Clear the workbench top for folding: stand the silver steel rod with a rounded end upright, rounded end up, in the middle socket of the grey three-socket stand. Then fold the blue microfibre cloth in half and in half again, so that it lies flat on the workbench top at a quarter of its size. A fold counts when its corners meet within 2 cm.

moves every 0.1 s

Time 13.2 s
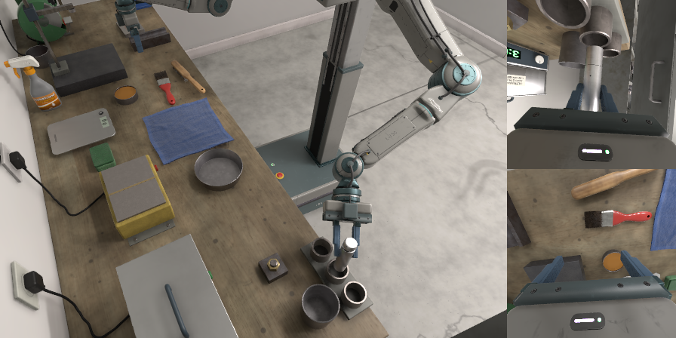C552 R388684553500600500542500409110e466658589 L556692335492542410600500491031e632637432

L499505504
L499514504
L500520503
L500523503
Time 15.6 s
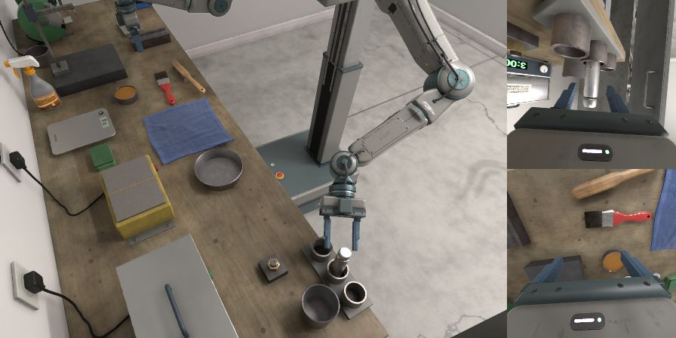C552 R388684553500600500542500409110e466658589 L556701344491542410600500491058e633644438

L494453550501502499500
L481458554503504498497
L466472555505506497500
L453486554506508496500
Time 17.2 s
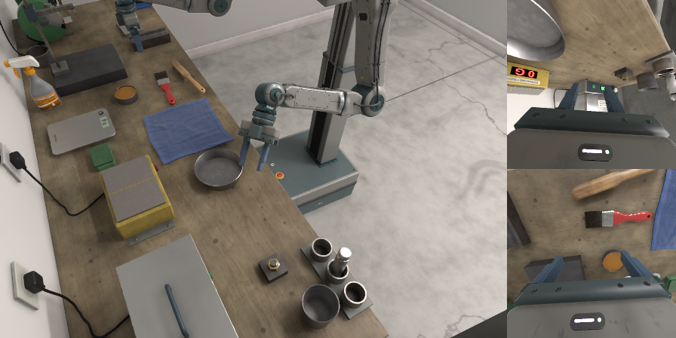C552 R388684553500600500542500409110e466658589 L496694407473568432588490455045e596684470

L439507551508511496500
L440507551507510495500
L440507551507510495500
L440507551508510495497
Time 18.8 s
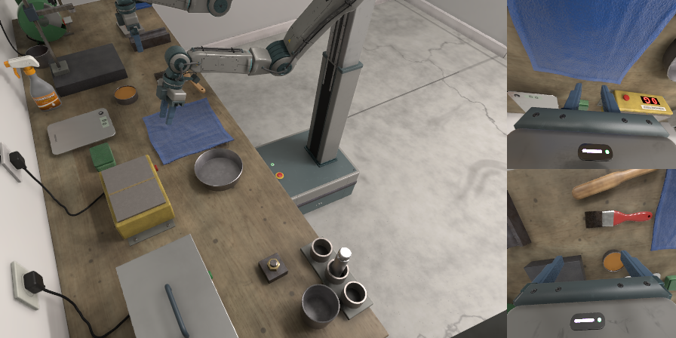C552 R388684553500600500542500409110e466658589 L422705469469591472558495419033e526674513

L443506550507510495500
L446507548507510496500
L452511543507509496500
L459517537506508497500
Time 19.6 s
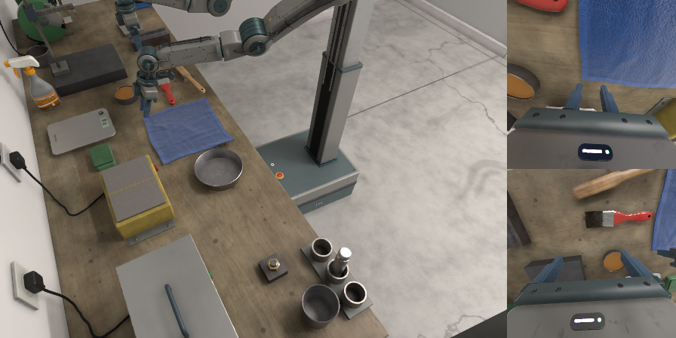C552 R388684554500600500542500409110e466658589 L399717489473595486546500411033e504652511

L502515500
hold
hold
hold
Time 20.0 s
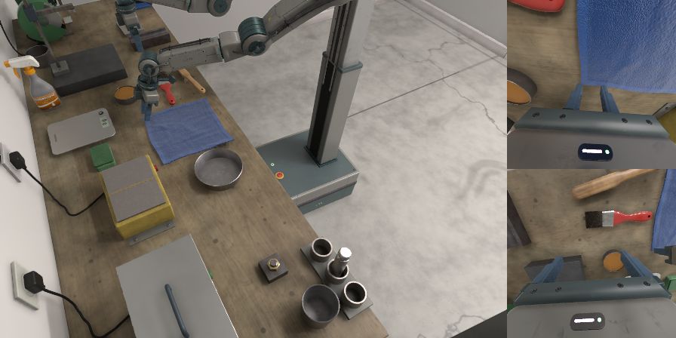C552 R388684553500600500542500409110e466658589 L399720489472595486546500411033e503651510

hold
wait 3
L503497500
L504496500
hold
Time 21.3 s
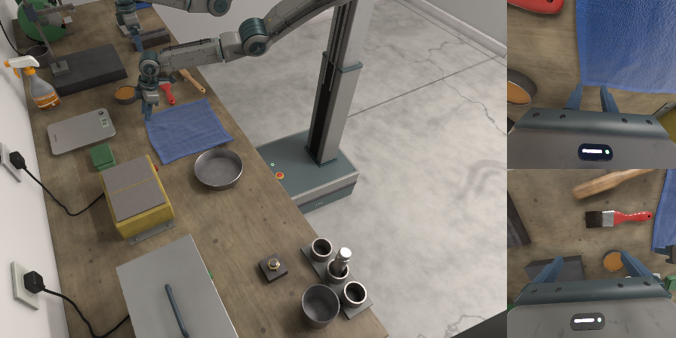C552 R388684553500600500542500409110e466658589 L399720489472595486545500411033e504651510

L497509499500504500500
L497512499500504500500
L498512499
L501510500
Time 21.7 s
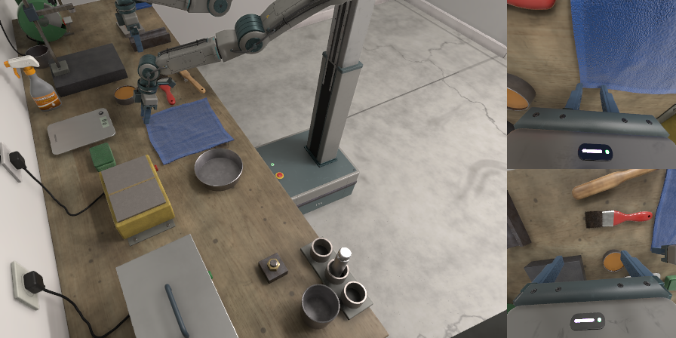C552 R388684553500600500542500409110e466658589 L398724489472595487542500409033e500646507

L502506500
L504504500500500500490
L505503499
L505503498500500500490
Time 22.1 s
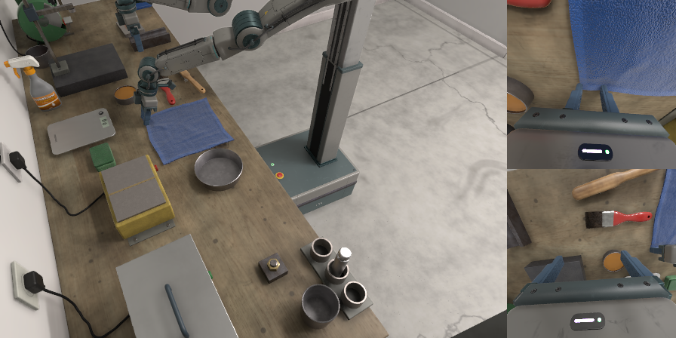C552 R388684554500600500542500409110e466658589 L397725489472595487542500409033e498643506

L506502496500500500490
L506502496500500500490
L507502495500500500490
L507502495500500499493
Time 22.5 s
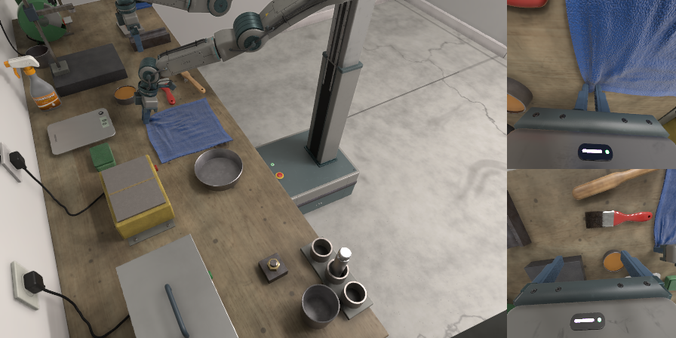C552 R388684554500600500542500409110e466658589 L398725488471595487541500409012e500645506

L507502494500500499494
L506502494
hold
hold
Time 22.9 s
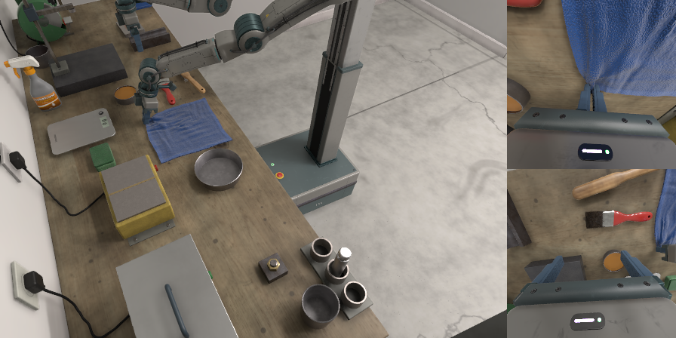C552 R388684554500600500542500409110e466658589 L398725487472595487541500409005e500646505

L505502498500500500490
hold
hold
hold
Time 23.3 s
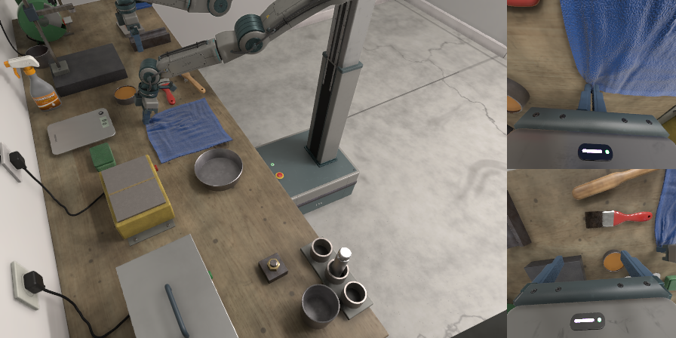C552 R388684554500600500542500409110e466658589 L398725486471595487541500409004e501647505

hold
L505498497
L506493495501500500500
L509484491502500500500
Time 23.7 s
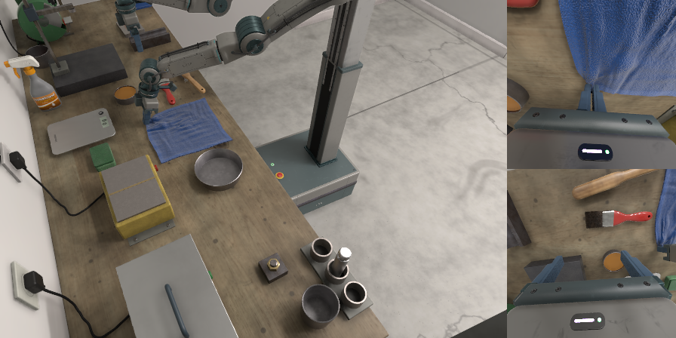C552 R388684553500600500542500409110e466658589 L399725486472595487541500409004e501648506

L510474487503499501500
L514466481505499501500
L517462474507499502500
L521464467508499503500
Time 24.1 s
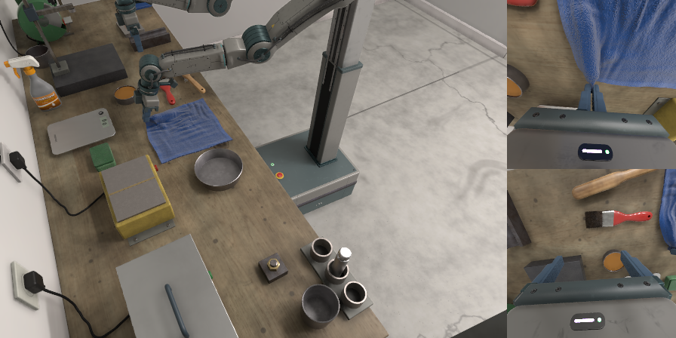C552 R388684553500600500542500409110e466658589 L402717481471595491542505409004e507655505

L523469460510499503500
L525478455510498503500
L527488451511498503500
L527499451511498503500
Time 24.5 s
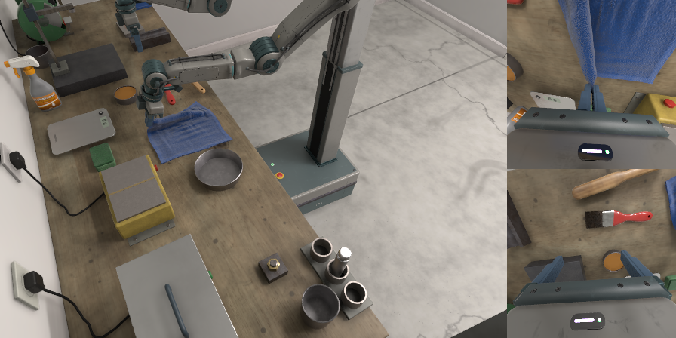C552 R388684553500600500542500409110e466658589 L409709466468595501544516411004e513660496

L527508452511498503500
L525516456510499503500
L523520461509499503500
L519523467507499503500
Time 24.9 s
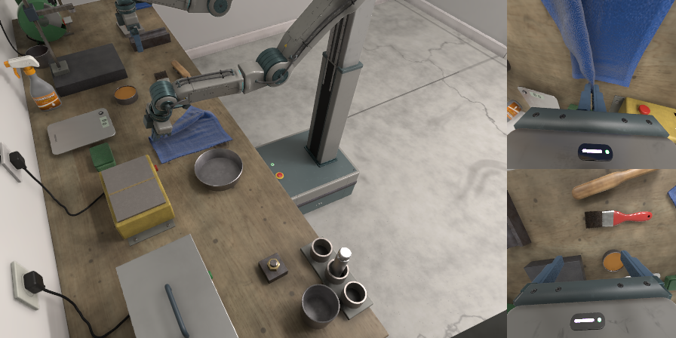C552 R388684553500600500542500409110e466658589 L416714452465593511544526414004e519663485

L516524474505499502500
L511521481504499502500
L508516488502499501500
L505509493
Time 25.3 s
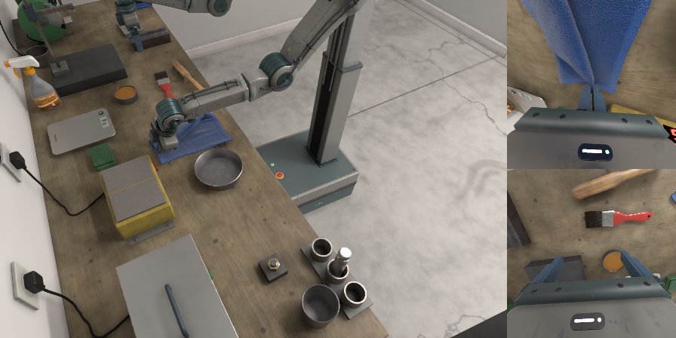C552 R388684553500600500542500409110e466658589 L419721446464592514544530416004e521663479

hold
hold
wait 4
L500498502
hold
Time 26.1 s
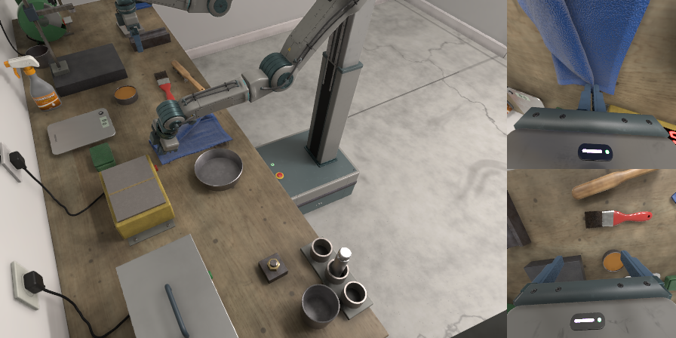C552 R388684553500600500542500409110e466658589 L420722446464592514545530416004e522663478

hold
hold
hold
L500493500
L499489500
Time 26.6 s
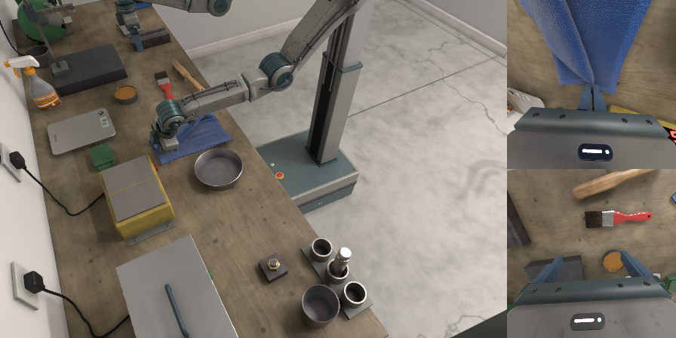C552 R388684553500600500542500409110e466658589 L419721446464592514544530416004e521662478

L496490499
L495495498
L495502498
L498506499501500500514
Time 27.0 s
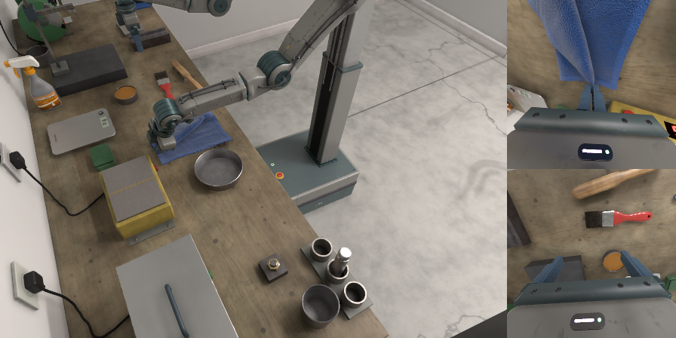C552 R388684553500600500542500409110e466658589 L418720445464592514544530416004e520660478

hold
L501501500501500500531
hold
L502497501
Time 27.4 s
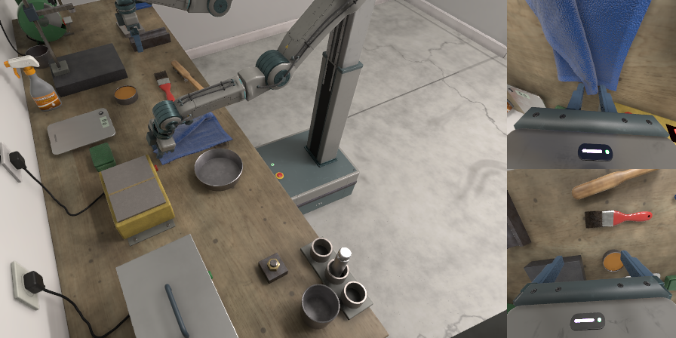C552 R388684553500600500542500409110e466658589 L417721445464592515545531416035e519659477

L502497501
L502496501
L503493500
L505488499
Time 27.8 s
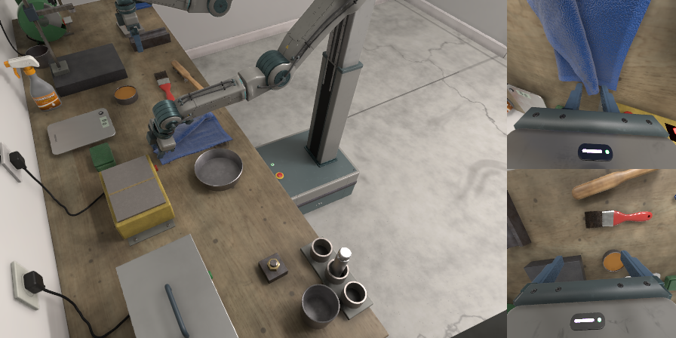C552 R388684553500600500542500409110e466658589 L418720445464592515545531416035e519660477

L508479498
L512471500500499500500
L516466508502496497500
L521468520504491492500
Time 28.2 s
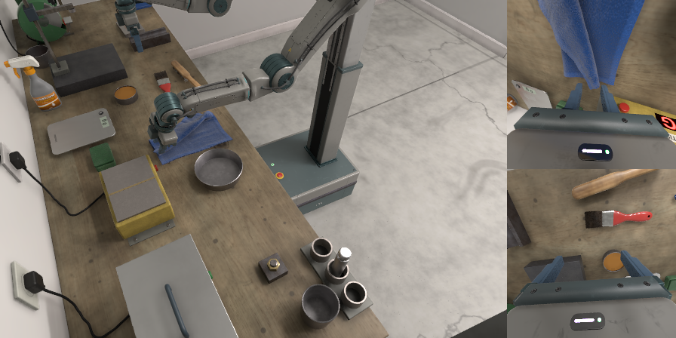C552 R388684553500600500542500409110e466658589 L421713445465592515547531417035e522663477

L524476537508486486500
L526486552511481481500
L526493563513477478500
L527496568513475476500
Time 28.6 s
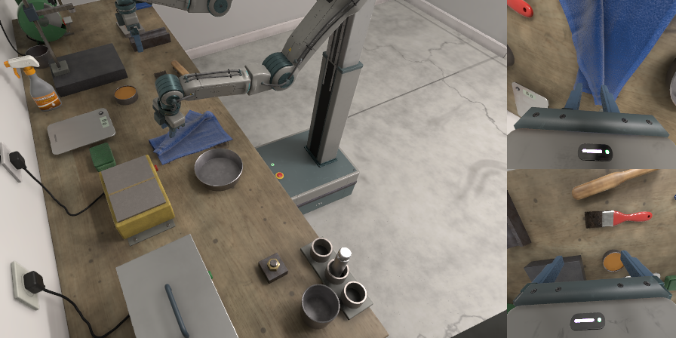C552 R388684553500600500542500409110e466658589 L429708460479596519567528431035e523667484

L527497571514475475500
L527497571514475475500
L527497570514476475500
L526499568513476476497
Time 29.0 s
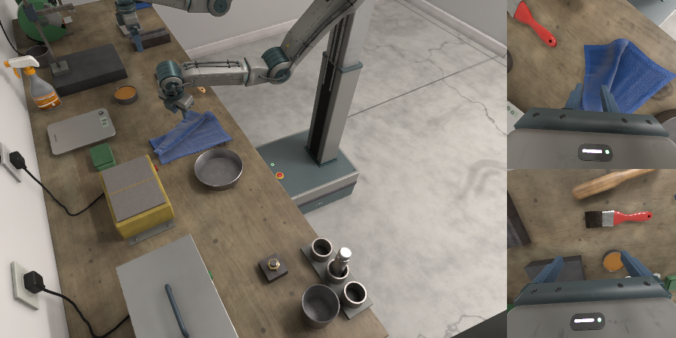C552 R388684553500600500542500409110e466658589 L437708481498595530588516455035e522669496

L523504561512479479500
L520513554510482483500
L516523540507488488500
L511529526504493492500
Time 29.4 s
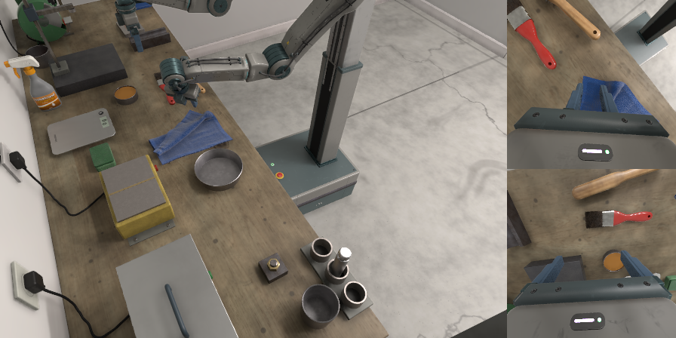C552 R388684553500600500542500409110e466658589 L443712497509591540596502473032e523671504

L507528515
L504521507
L503513503
hold
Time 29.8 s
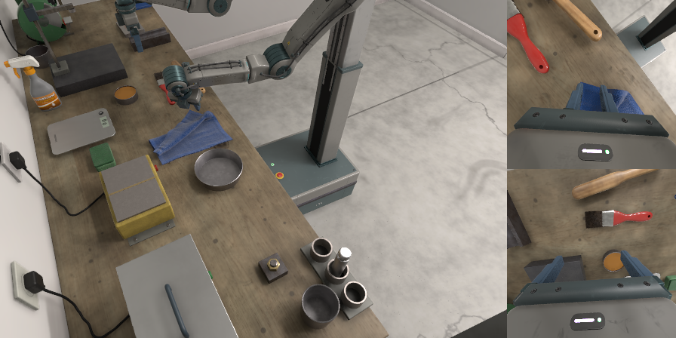C552 R388684553500600500542500409110e466658589 L444718500511591541597500475032e524672506

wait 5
L501499499
hold
hold
L502499500
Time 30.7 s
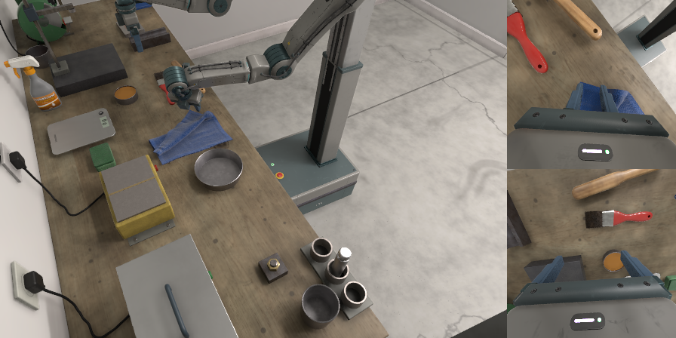C552 R388684553500600500542500409110e466658589 L444719499510591541597500475032e525672506

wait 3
L501499500
L501502501500505500500
L501505501500510500500
L501509501500514500500
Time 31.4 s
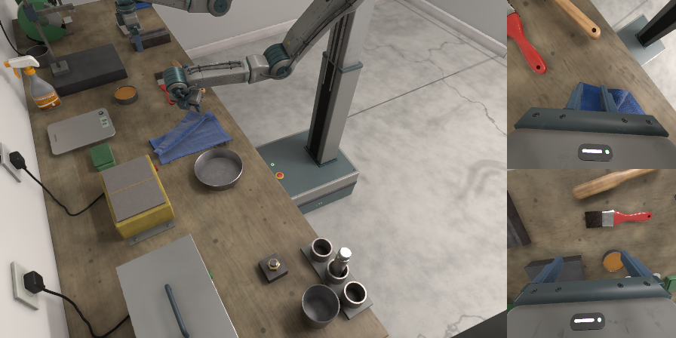C552 R388684553500600500542500409110e466658589 L444720500512591540596500471032e524672506

L500513501500515500500
L500513501501511500500
L501511500
L502508500500503500500
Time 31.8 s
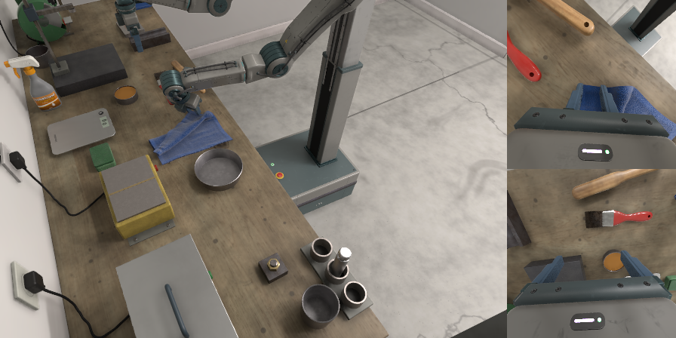C552 R388684553500600500542500409110e466658589 L444724500517590539591500459032e521670505

L502505500500501501493
L503503499
L504502499500500500490
L505501498
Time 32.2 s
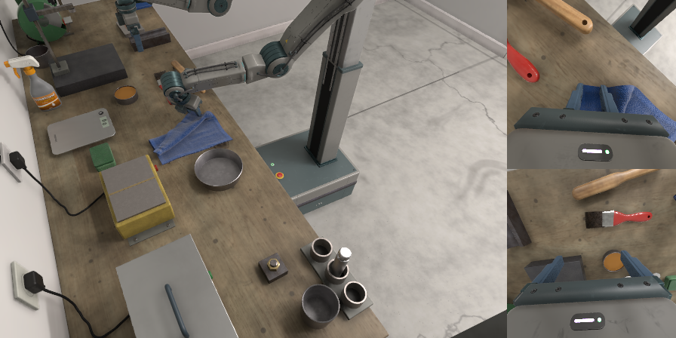C552 R388684554500600500542500409110e466658589 L444725500517591539591501458032e522670505

L506501498
L507502497
L507502498500500500490
L508502498500500500490
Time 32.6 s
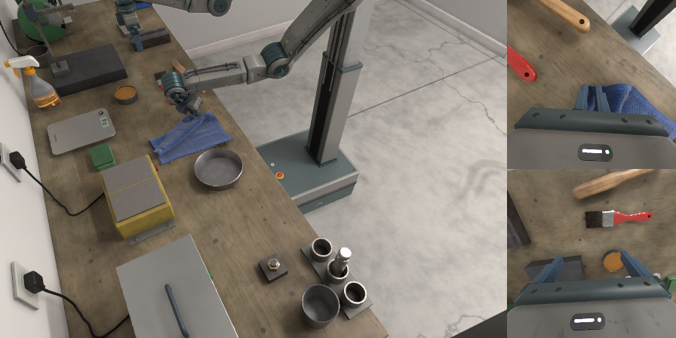C552 R388684553500600500542500409110e466658589 L445725499517590539591501458012e522671505

L507502498500500500494
L506501498500500500494
hold
hold
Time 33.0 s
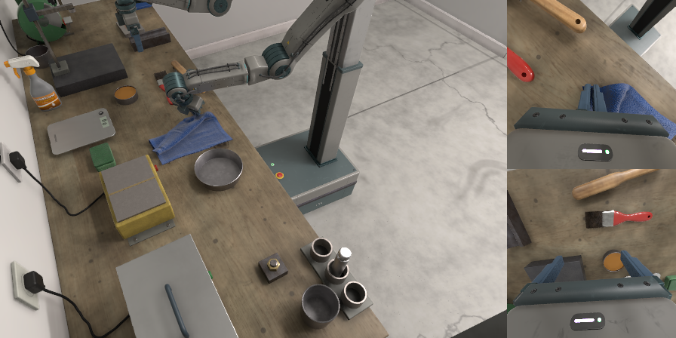C552 R388684554500600500542500409110e466658589 L446725499517590539591501458004e524672505

L503502500
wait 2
L503498499500500500500
L504494497500502501500
L507485492501504503500
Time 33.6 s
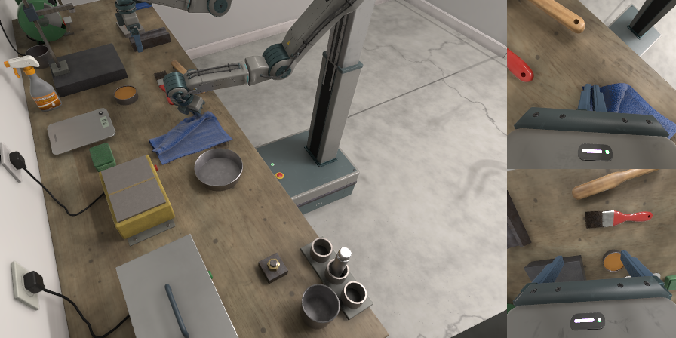C552 R388684553500600500542500409110e466658589 L447724498517591539590501457004e524672505

L509476487501506507500
L514468481502509513500
L519466476503511519500
L526468471503513523500
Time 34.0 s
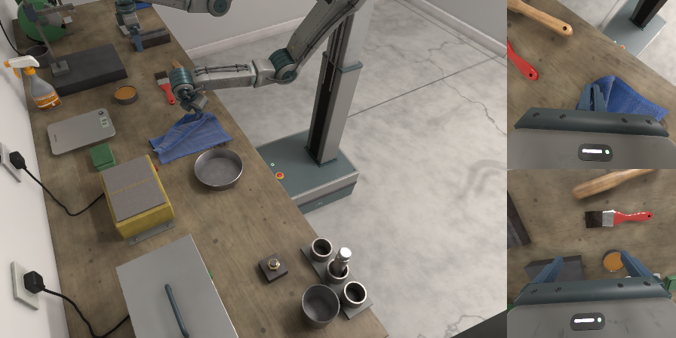C552 R388684553500600500542500409110e466658589 L450716492508591540585515450004e529675504

L531473468504515525500
L537482466504518523500
L541491465504520519500
L543501466504521515500
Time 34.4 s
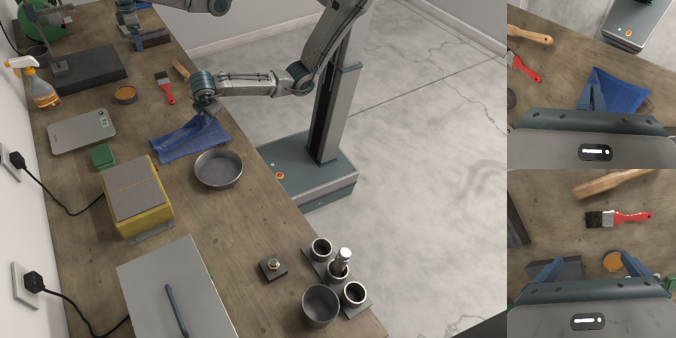C552 R388684553500600500542500409110e466658589 L461711482494590544569535436004e543682496

L544508468504522512500
L542514471504520510500
L538518475504518509500
L532520479503514508500
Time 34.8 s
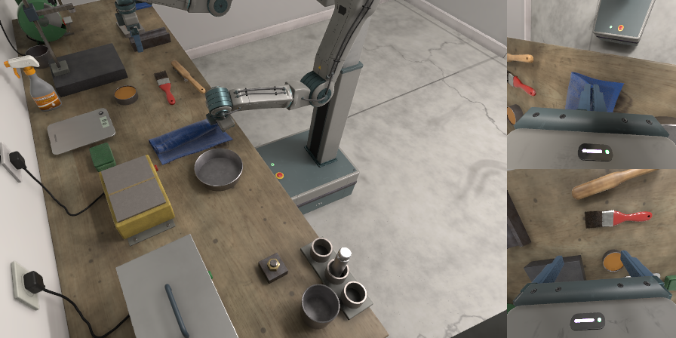C552 R388684553500600500542500409110e466658589 L473715473494587549550545426004e556685485

L527521483503511507500
L519518488502507505500
L514514492501505504500
hold
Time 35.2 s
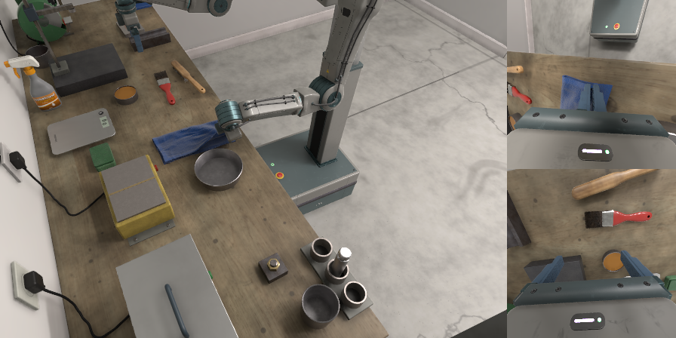C552 R388684553500600500542500409110e466658589 L479720469493586551541549423004e563685480

hold
hold
hold
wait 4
L500499502
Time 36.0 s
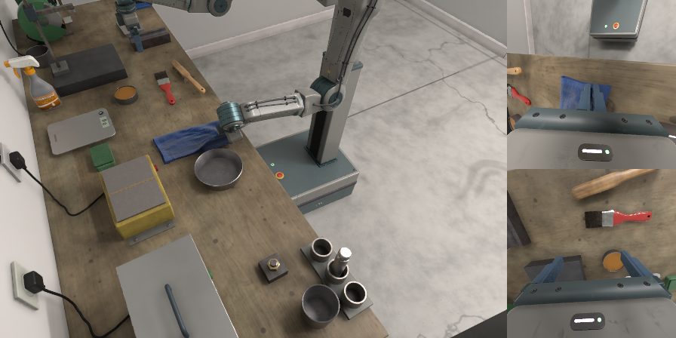C552 R388684553500600500542500409110e466658589 L479722468493586551540549423004e564686480

hold
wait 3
L501498500500500500513
L501498500500500500530
L501497500
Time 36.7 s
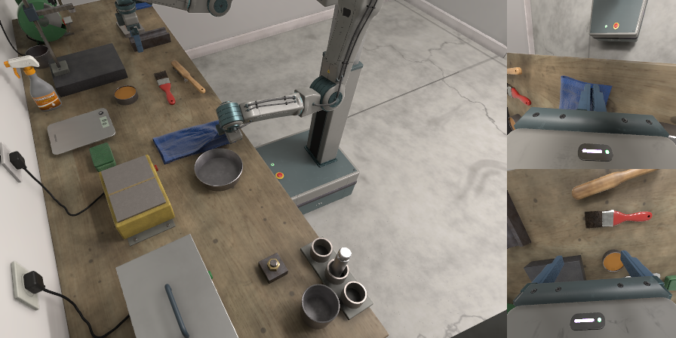C552 R388684553500600500542500409110e466658589 L479722468493586551540549423004e564686480

L501497500
L501497500
L501496499
L501493498
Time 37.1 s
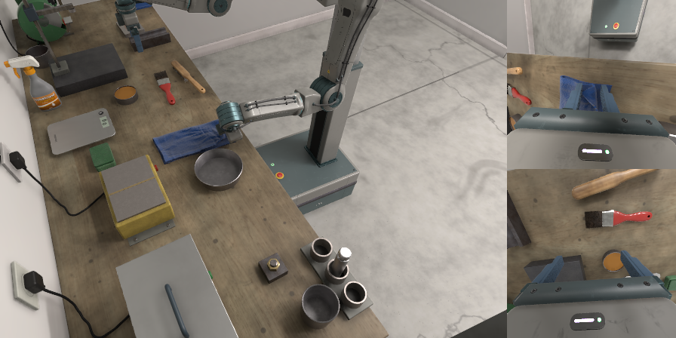C552 R388684553500600500542500409110e466658589 L479721468493586551540549423034e564686480

L502488495
L502479491
L500471486499502501500
L490468483497509506500
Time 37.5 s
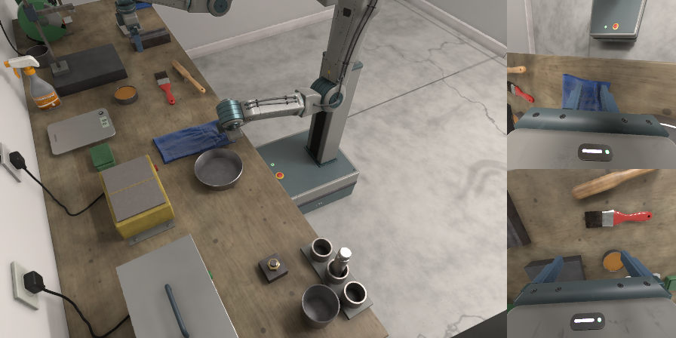C552 R388684553500600500542500409110e466658589 L480716466493586551540549423034e564685477

L478470483493517510500
L467479486490525513500
R500499501 L460487490488530514503
L457493493486533512500
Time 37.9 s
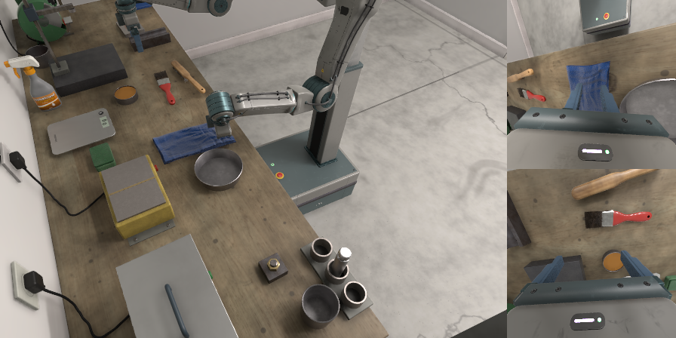C552 R388684553500600500542500409110e466658589 L471709461493589545517546413034e554681475

L458496494485535510500
L459497494486536506500
L460497494486537503500
L460496494487538502500
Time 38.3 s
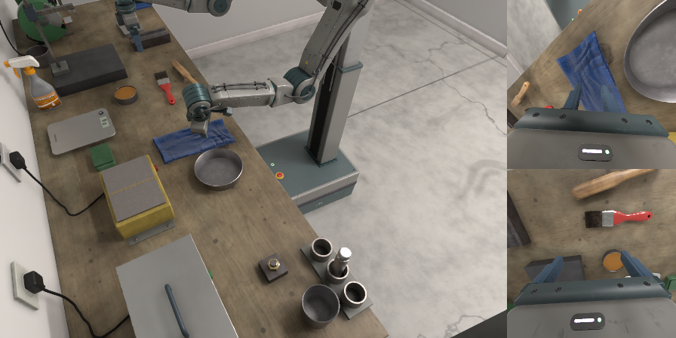C552 R388684553500600500542500409110e466658589 L460709459499594535484535408037e538675480

L459496494488538502500
L458497493488538504500
L457497493488537506503
L456497493488537507500
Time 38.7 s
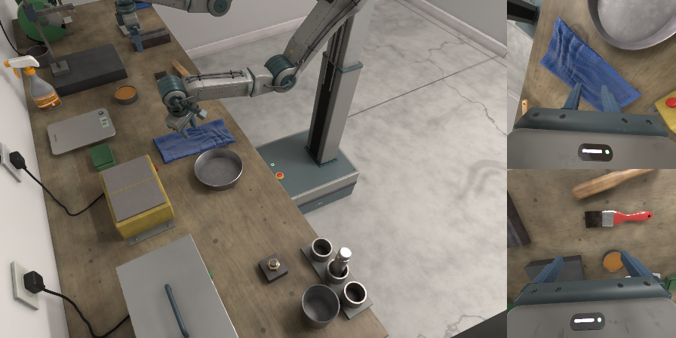C552 R388684553500600500542500409110e466658589 L445708457508598520443521420037e523666483

L455498493488537508500
L455502493488537509500
L456509493489535509500
L466520495491527507500
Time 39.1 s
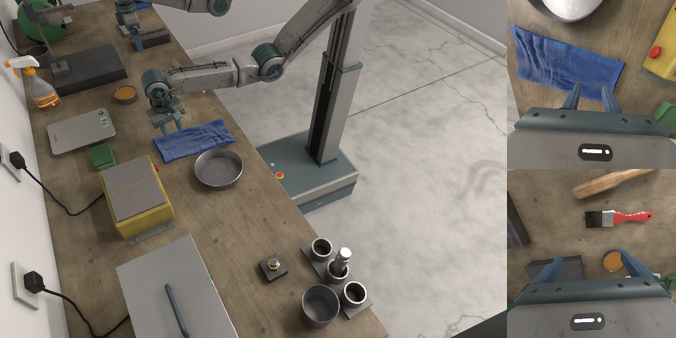C552 R388684553500600500542500409110e466658589 L431709454504600506416506446040e513658486

L478529497494518505500
L490530499
L497524499
L501514500
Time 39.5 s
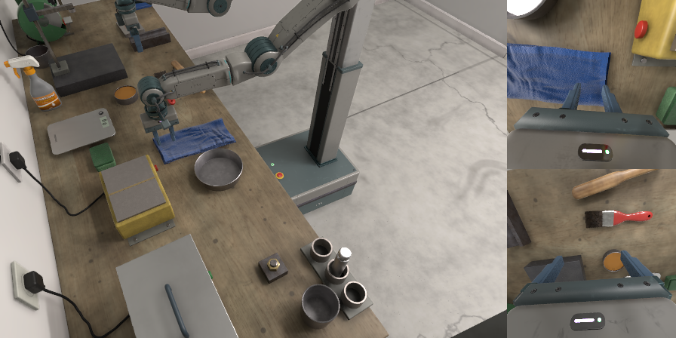C552 R388684553500600500542500409110e466658589 L425718454501600500408501460040e510654486

hold
hold
hold
L501499500
hold
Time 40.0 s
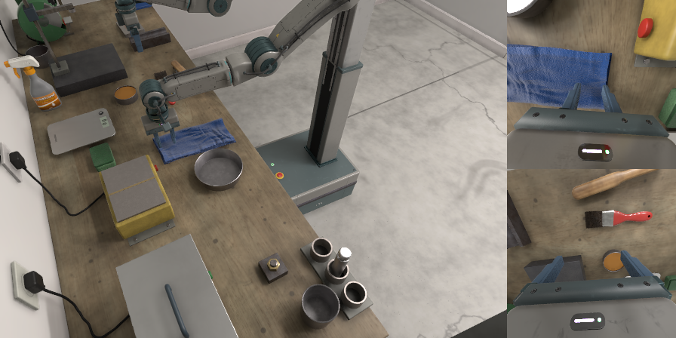C552 R388684553500600500542500409110e466658589 L425720454500600500408500460040e510654486

L501499500500501500500
hold
hold
L502498501500500500500
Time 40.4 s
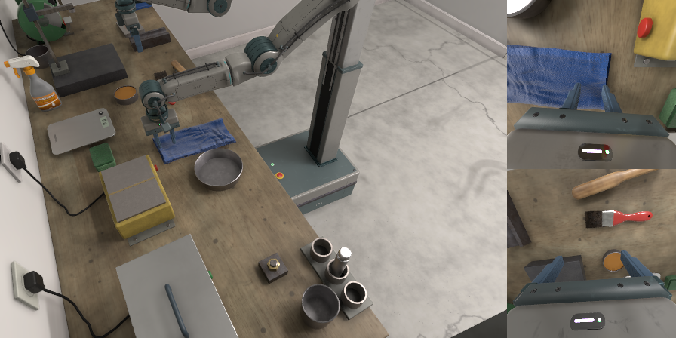C552 R388684553500600500542500409110e466658589 L425720454500600500408500461040e510653486

hold
L503500501500498500500
L504503501500497500500
L504508500500496500500
L505511500500496501500
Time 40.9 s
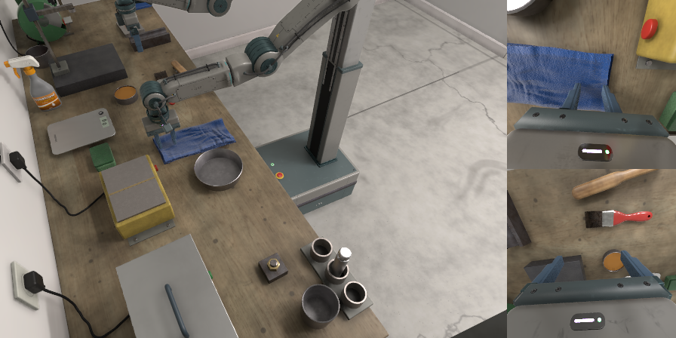C552 R388684553500600500542500409110e466658589 L425722454500600500409501458040e510654486

L504512500
L503511501
L502508501
L502505501500500500491
